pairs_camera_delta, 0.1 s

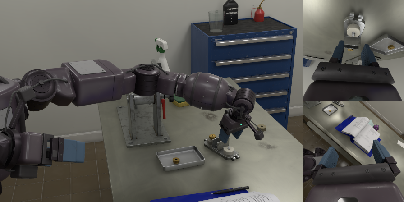R -172 102 761, 67 18 72, 74 -17 -65, 94. L 285 127 1460, -16 73 67, -85 24 -47, 48. Camera 800, -4 -92 -40

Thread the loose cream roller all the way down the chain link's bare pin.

R: position x=+0 y=+0 z=+0 | L: position x=-3 y=-26 z=-32 rotation rx=-0.1 ry=+0.0 rz=+0.1 grip=+12
